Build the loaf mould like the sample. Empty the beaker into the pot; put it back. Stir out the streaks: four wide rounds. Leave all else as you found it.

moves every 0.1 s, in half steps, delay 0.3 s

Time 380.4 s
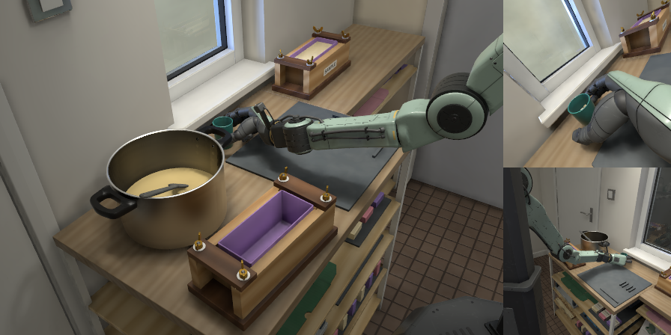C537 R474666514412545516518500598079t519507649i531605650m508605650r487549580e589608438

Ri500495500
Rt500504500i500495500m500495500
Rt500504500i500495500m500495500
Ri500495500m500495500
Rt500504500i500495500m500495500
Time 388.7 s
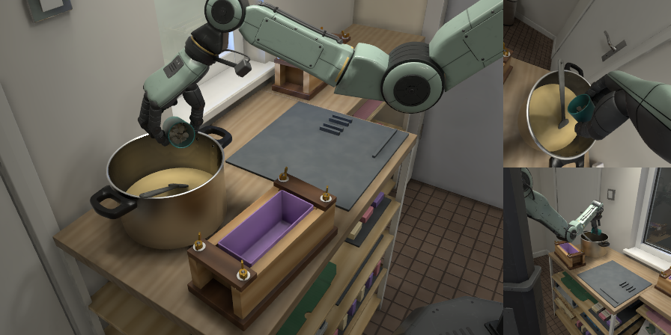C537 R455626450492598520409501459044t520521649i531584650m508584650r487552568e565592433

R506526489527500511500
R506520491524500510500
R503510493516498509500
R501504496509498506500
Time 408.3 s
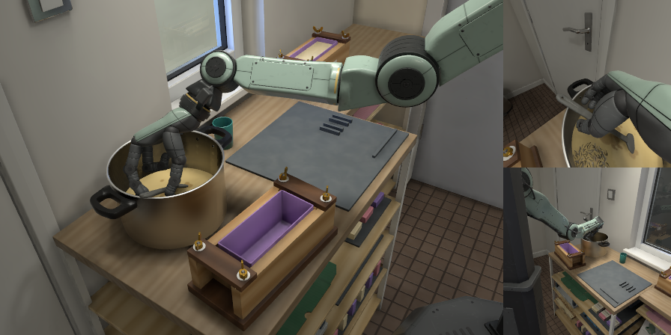C537 R446642427494583444401501511036t520529648i531584650m508584650r487548580e562589435

Ri500495500
Rt500504500i500495500m500496500
Rt499504500i500495500m500496500
Ri500495500m500496500
Rt500503500i500494500m500496500
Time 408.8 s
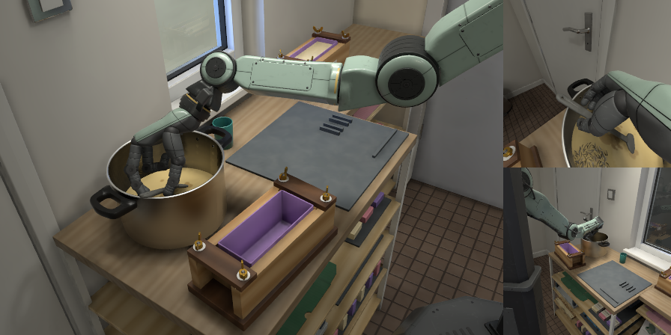C537 R446642427494583444401501511029t520532648i531579650m508581650r487548580e562589435

Rt500504500i500494500m500495500
Ri500494500
Rt500499500i500499499m500495500
Rm500495500
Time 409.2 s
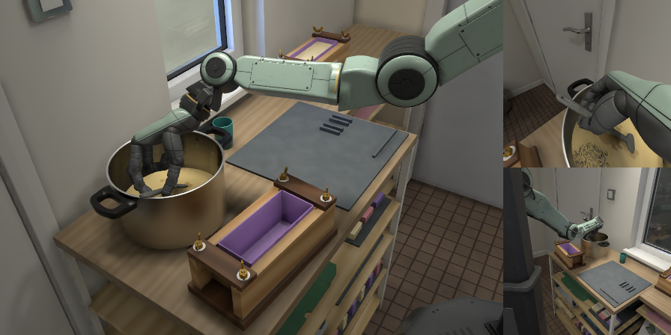C537 R446642427494583444401501511020t519536649i531573650m508576650r487548580e562589435

Rm500495500
Rt501507499i499497500m500500499
Rt501515497i499493499m500498498r500500497
Rt502521494i498490497m499494496r500500496
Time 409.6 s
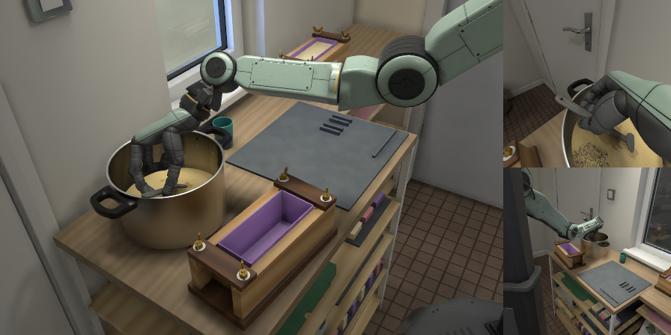C537 R446642427494583444401501511018t519534649i531571649m508571650r487548580e562589435

Rt502520494m499492496
Ri498489496m499491496r500500496
hold
Rr500500497
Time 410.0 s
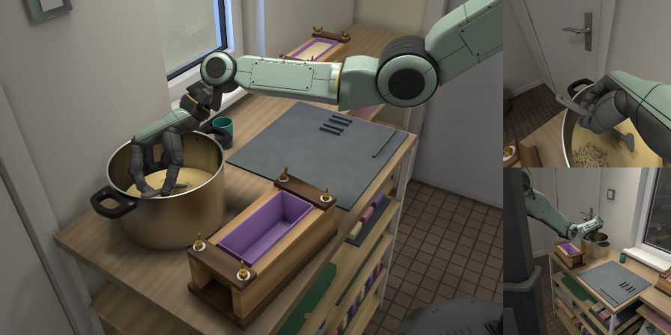C537 R446642427494582444401501511014t519538648i531570650m508571649r487548577e562589435

Rm500492497r500501497
hold
R500498500r500501497
hold
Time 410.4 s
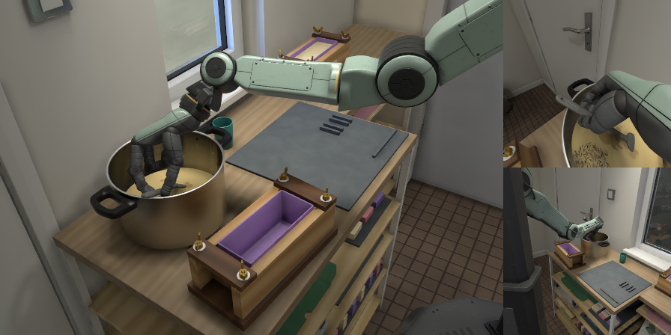C537 R446642427494582444401501511013t519538649i530570650m508571649r487549573e562589435

Rr500501497
hold
hold
Rr500501499
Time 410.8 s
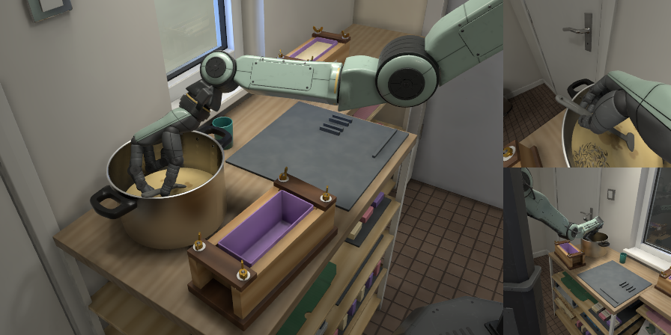C537 R446642427494582444401501511013t519538649i530570650m508571649r487550569e562589435

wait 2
R500488502498500500500
R499476506494500501500
R501468514486502503500
R500464522478506504500
R496460531473512507500
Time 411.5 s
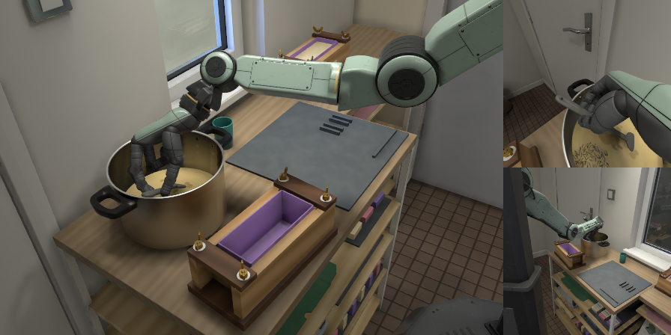C537 R446641427494582443401501511013t519538649i530570650m508571649r487551567e562589435

R490460536469516508500
R491464538469520508500
R493466538471522509500
R497472537474522511500
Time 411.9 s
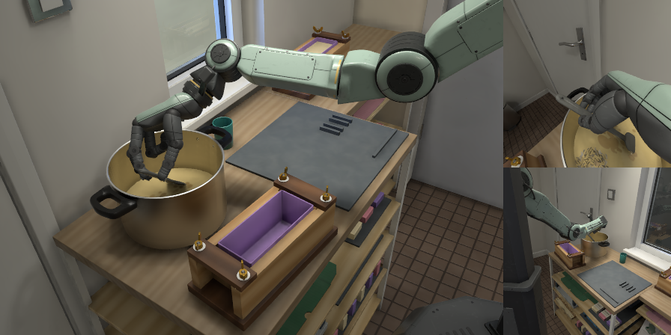C537 R445633431488573432401499516013t519538649i530570650m508571649r487551567e563589439

R501474538474522511500
R506476544474522511500
R508482541476524513500
R504488532482526512500
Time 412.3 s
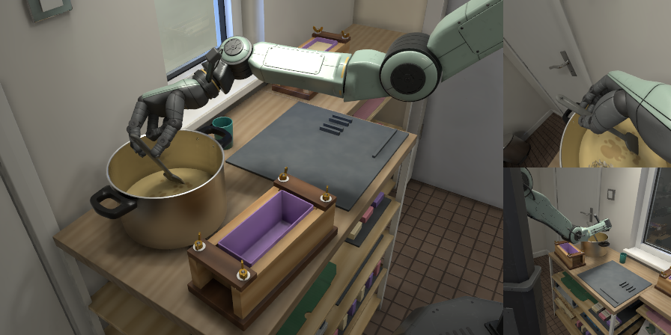C537 R443625439472555421405498532013t519538649i530570650m508571649r487551567e567591443

R498492521489526508500
R485496507495520505500
R473498497497512505500
R457498488498506509500
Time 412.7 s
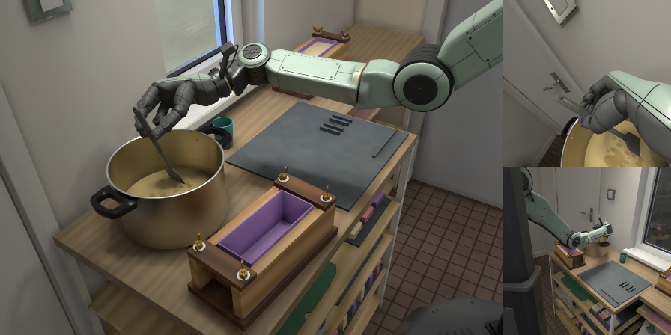C537 R443620448453538420413497549013t519538649i530570650m508571649r487551567e574597443

R445498476496502511500
R447498455492500510500
R458496437487500508500
R481494422485500505500
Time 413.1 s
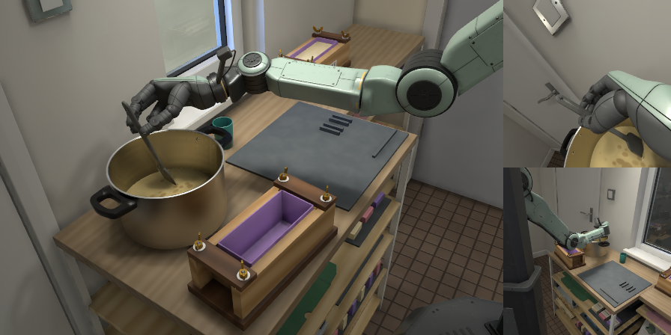C537 R437619448444532424419494558013t519538649i530570650m508571649r487551567e573597441

R507494417484502499500
R530496429487502494500
R548496450490502490500
R557498467492502487500
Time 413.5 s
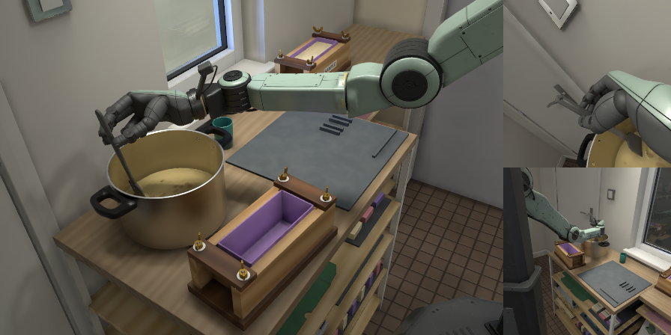C537 R428618435442522421419495558013t519538649i530570650m508571649r487551567e565592437

R567502488495500487500
R574502505499498484500
R553502511500500490500
hold
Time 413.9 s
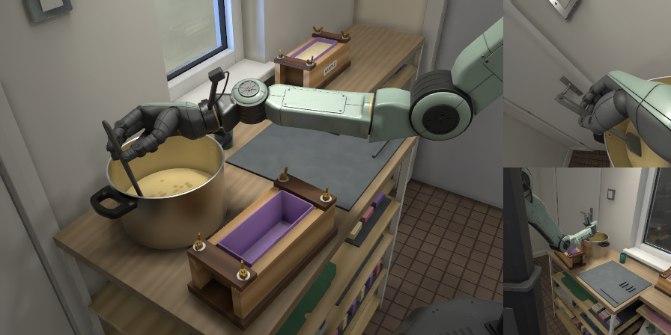C537 R437617423442520421420505560013t519538649i530570650m508571649r487551567e578604429

R500500502500498498500
hold
hold
hold
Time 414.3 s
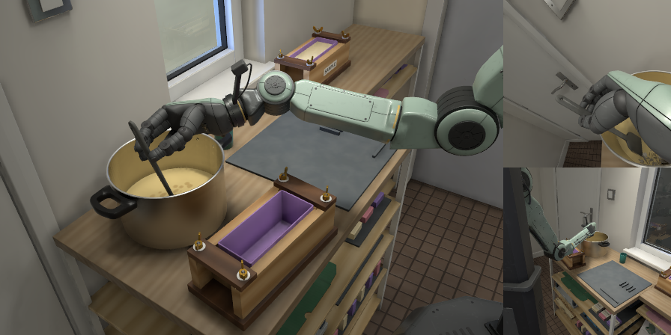C537 R448617424443524421421511560013t519538649i530569650m508571649r487551567e588610427

hold
hold
hold
R522502529506500497500
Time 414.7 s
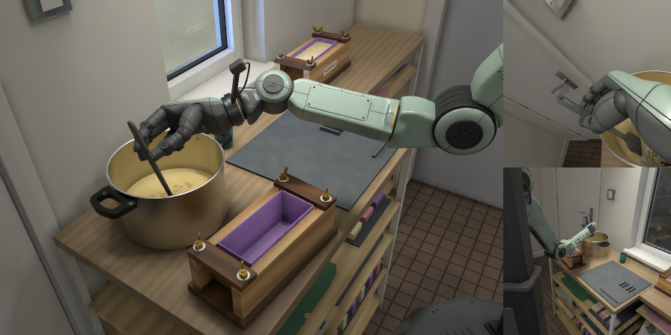C537 R448617424444524421421512560013t519538649i530569650m508571649r487551567e587609428

R542504559513498494500
R533502577515498495500
R505502582516498499500
R471504576515496505500
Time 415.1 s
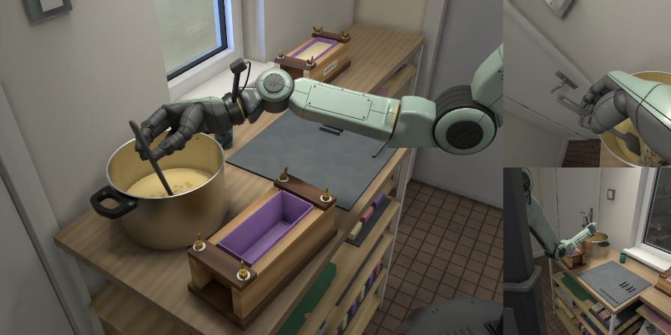C537 R449618426444526421421512560013t519538649i530569650m508571649r487551567e588610428

R449504562514496510500
R438500536508498513500
R434498514505500513500
R433496492501500514500
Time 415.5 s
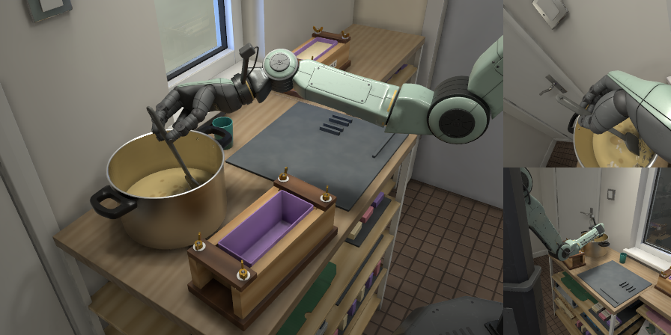C537 R451619443446535424420505559013t519538649i530569650m508571649r487551567e586607435

R435496469496500513500
R442496448492500512500
R460496428485502509500
R485496419484502503500t504519494
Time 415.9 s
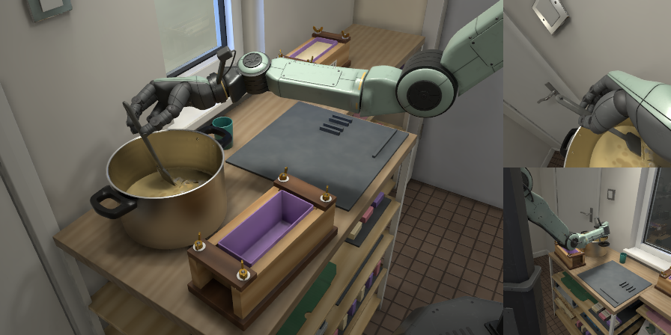C537 R437619448444532424418494558013t519538649i530569650m508571649r487551567e572596441

R512496424485502497500
R531496435486502492500
R548498452488502490500
R557498469492502489500
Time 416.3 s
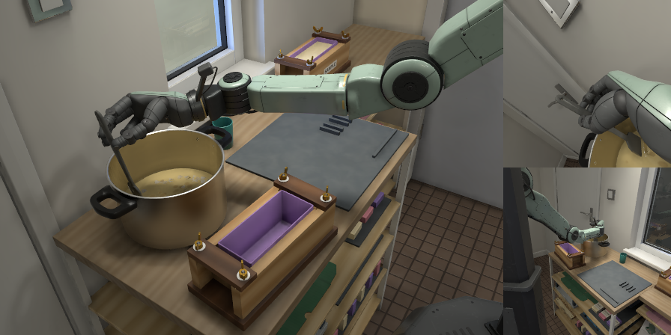C537 R428618434442521421419495558013t519538649i530569650m508570649r487551567e566592436

R565500486495500487500
R573502509501498484500
R571504534505498485500
R558504558510498490500
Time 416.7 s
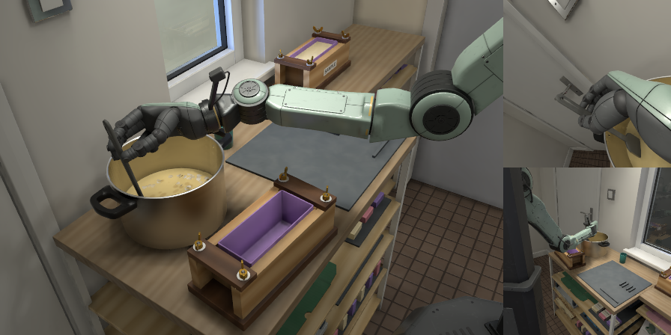C537 R436617424442519421420504560013t519538649i530569650m508570649r487551567e578604429

R534504575515498493500
R505506582518496499500
R476504578515496505500
R451502564512496510500
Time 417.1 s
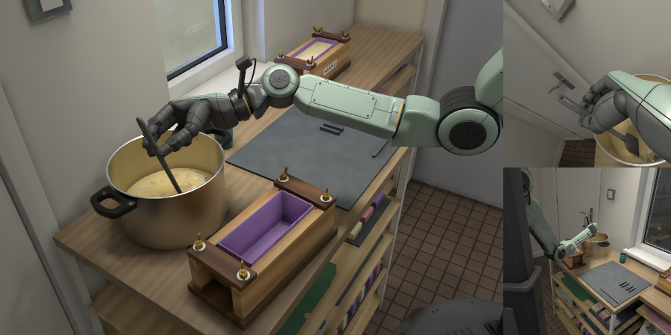C537 R452618429444528422421511560013t520538649i530569650m508570649r487551567e590610429

R437500544510496512500
R434498518506498513500
R435498498501500514500
R436496473496500513500
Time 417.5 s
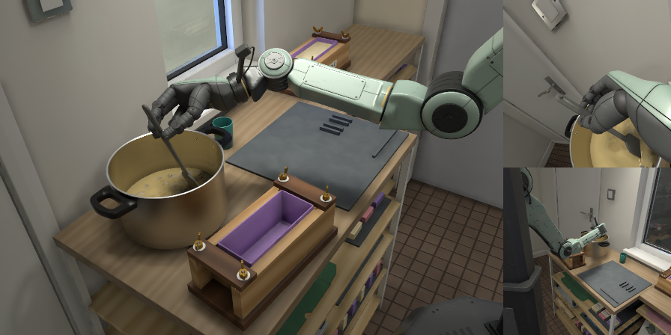C537 R448619446445535424419502559013t520538649i530570650m508570649r487551567e583605437

R440494450492500512500
R457496431487502508500
R481496418482502503500
R508496421484502499500
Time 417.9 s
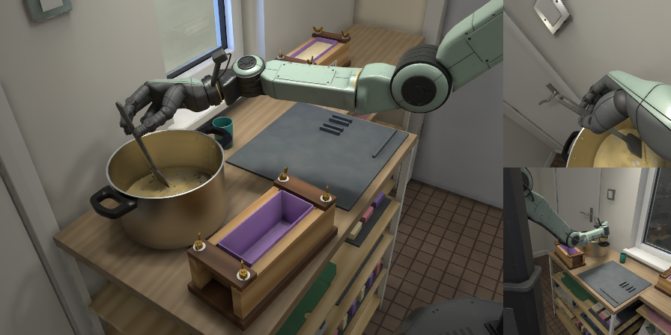C537 R434619446443530423418493557013t520538649i530570650m508570649r487551567e570594441

R531496435487502494500
R543498449488502490500
R555498469492502487500
R564500484495500487500
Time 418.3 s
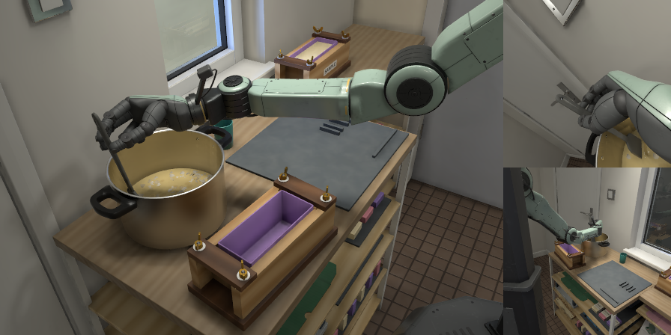C537 R429617430442520421419497559013t520538649i530570650m508570649r487551567e568595434

R570502503499500486500
R570502528505498485500t502519494i498489496m499493497
R561504554510498488500
R540506574515498493500
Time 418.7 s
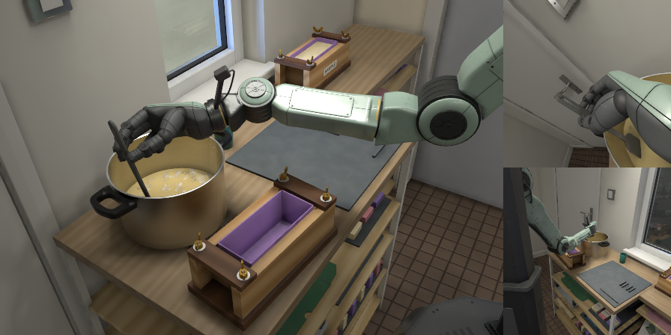C537 R440617423442520421420508560013t520538649i530570650m508570649r487551567e581606428

R511506581516496497500
R482504581517494503500
R458502569514496510500
R442500547510498512500
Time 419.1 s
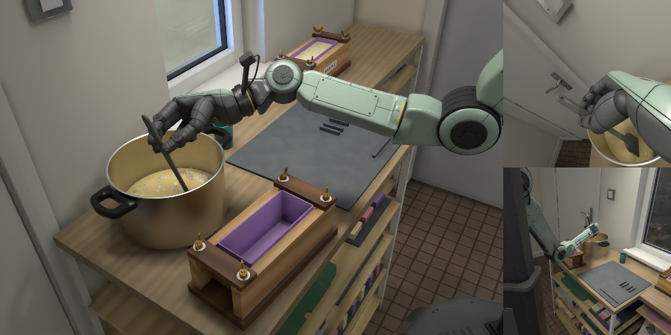C537 R453618433444531423421510561013t519538649i530569650m508570649r487551567e590611430

R433498525506498513500
R433498500501498514500
R436498481498500513500
R442496460494500511500
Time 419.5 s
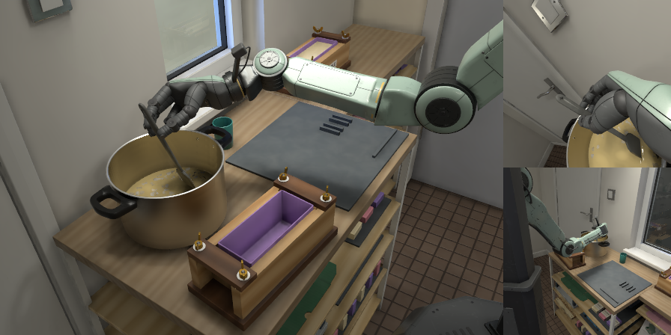C537 R446619448445535424419500559013t519538649i530569650m508570649r487551567e581603438

R450494438488500510500
R473496422485502505500
R500498414484502499500
R525498426485502495500
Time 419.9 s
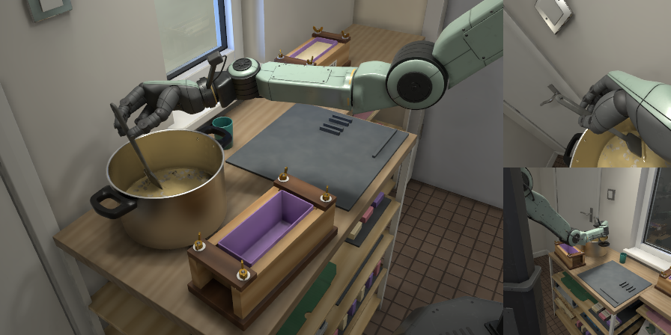C537 R432618445443528423418492557013t519538649i530569650m508570649r487551567e568592441

R543496447488502492500
R554496463490502490500
R564498482495502487500
R571502499499500484500
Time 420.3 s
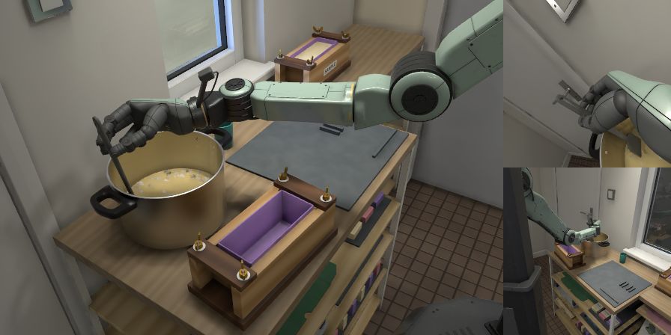C537 R430617428442519421419499559013t519538649i530569650m508570649r487551567e570597432

R572504525503498485500
R564504549508498486500
R542504572513498492500
R515504583518496497500
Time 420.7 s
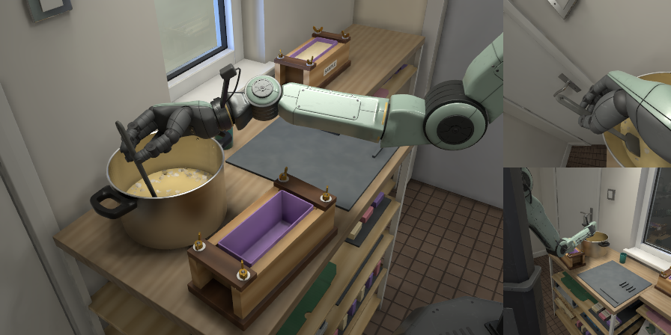C537 R444617423443522421421509560013t519538649i530569650m508570649r487551567e585608428

R485504582517496503500
R461502572514496510500
R444500549510496512500
R436498526506498513500
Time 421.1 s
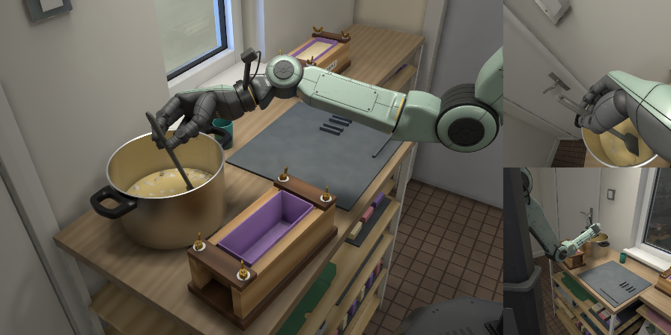C537 R454619437445533423421509560013t519538649i530569650m508570649r487551567e590610432

R434498508502500512500
R441498491500500512500
R460498483499498508500
R492500489500494502500
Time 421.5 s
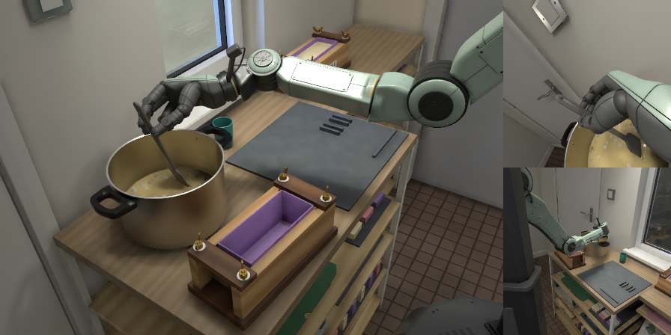C537 R442619448445534424419497558013t519538649i530569650m508570649r487551567e578601440

R522500500501490496500
R546502506504484491500
R547506499510480488500
R525510483516480487500
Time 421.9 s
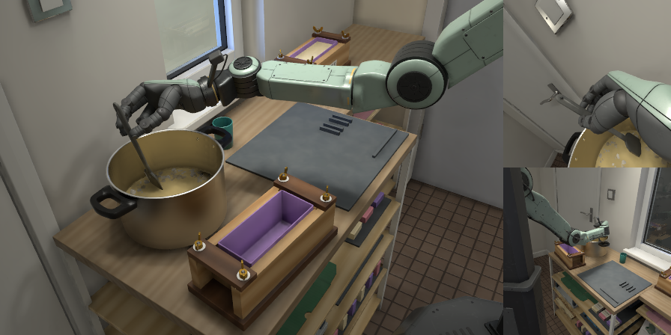C537 R434619446445531422417493556013t519538649i530569650m508570649r487551567e569594442

R504516467522478486500
R494520458524476485500
R496524458526476487500
R503526459528478489500
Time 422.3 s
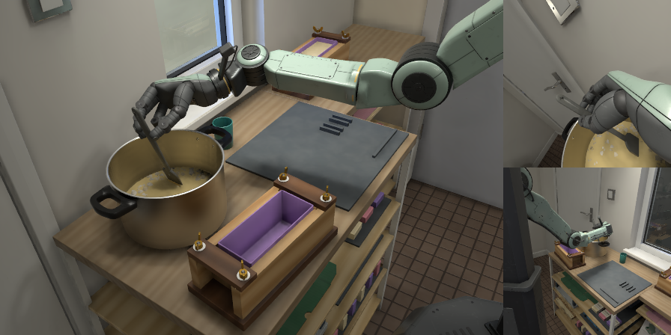C537 R443621446458541419410496544013t519538649i530569650m508570649r487551567e572595443

R507528462529478491500
R510530464529478493500
R510536464529482493500
R506538466529486493500
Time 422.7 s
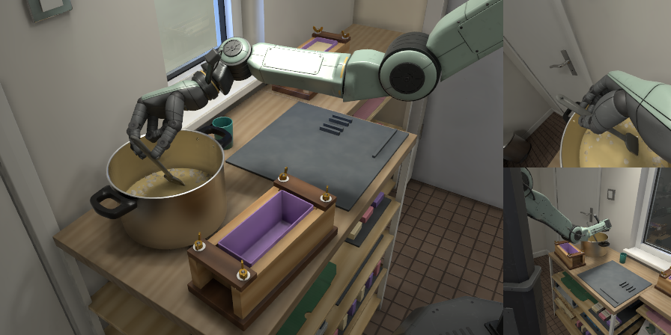C537 R443627437477559423404499527013t519538649i530569650m508570649r487551567e565590442

R503534473526492495500
R501526482520496496500
R502522487512498498500
R501516494506498499500m500494497
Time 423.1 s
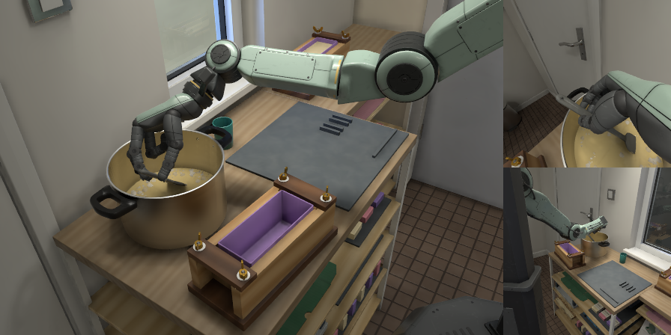C537 R446636429491576436401500514013t519538649i530569650m508570649r487551567e562588438

R500514498
hold
hold
hold
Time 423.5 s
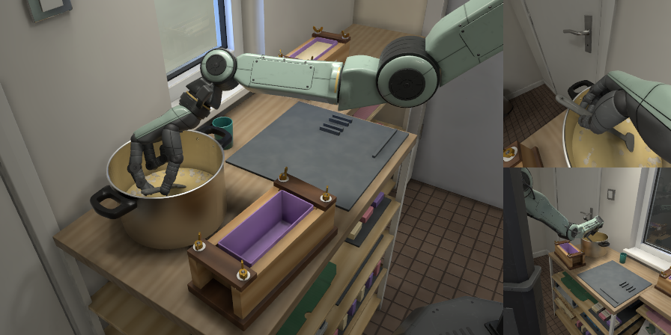C537 R446641427494582443401501511013t519538649i530569650m508570649r487551567e562589435

hold
hold
hold
hold
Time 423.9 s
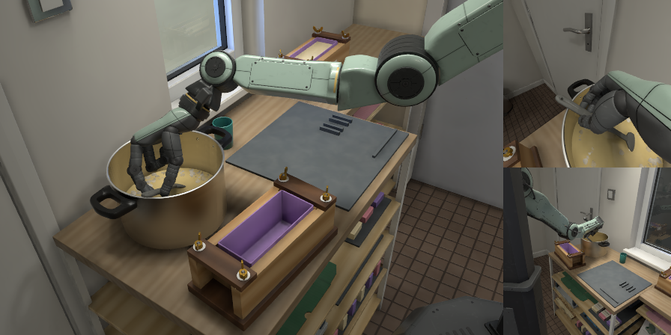C537 R446642427494582444401501511013t519538649i530569650m508571649r487551567e562588435

R502500500t501511497i499493498m499496499
Rt500502500i500499500m500499500
R500500500t500499500i500501500m500501500
hold
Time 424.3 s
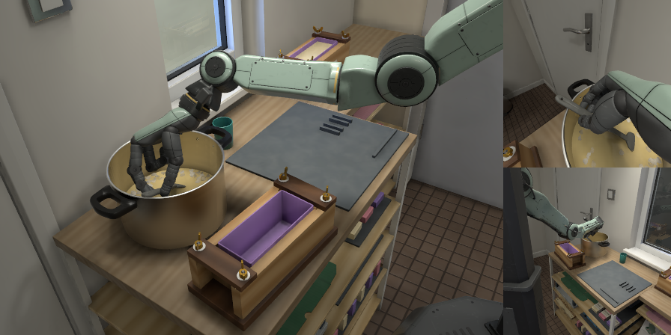C537 R446642427494582444401501511013t519538649i530569650m508571649r487551567e562588435

Rt500500499i500501499m500501499
Ri500501500m500501500
Rt500497500i500504500m500504500
Rt501493500i500511500m500509500r500498505
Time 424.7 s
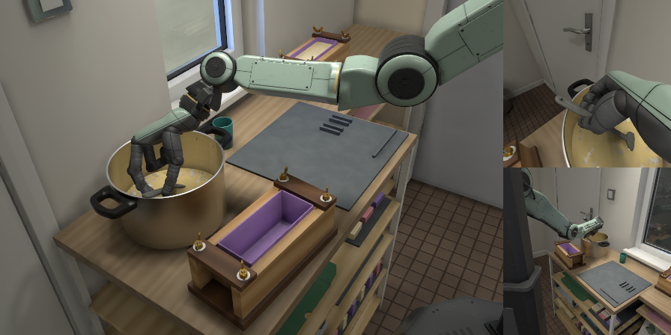C537 R446642427494582444401501511017t518535649i531571650m508572650r487551567e562589435

Rt501491500i500511500m500510500r500499506
Rt501495500r500499506
Rt500499500r500499507
Rr500499506
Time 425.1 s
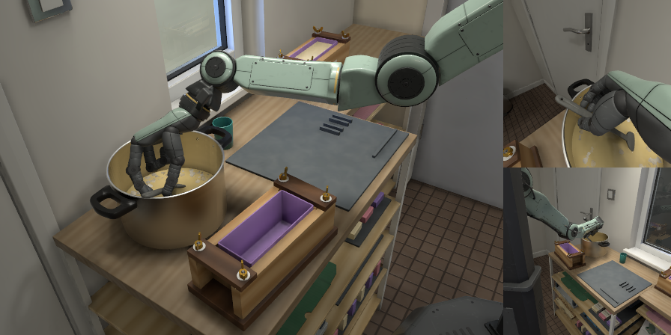C537 R446642427494582444401501511024t519533649i531575650m508576649r487551568e562589435

Rt500501500r500499505
hold
hold
R500498500
